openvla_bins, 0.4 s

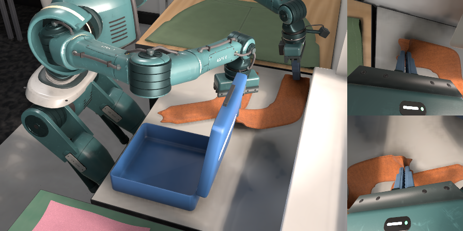R 167 -10 1213, 1 79 61, -98 14 -15, 3. L 383 -127 1355, 21 82 54, -36 57 -73, 5. Base. Camera 785, -1 -79 -62

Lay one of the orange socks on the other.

69 105 130 128 125 126 0 68 103 134 132 118 136 14 128 128 128
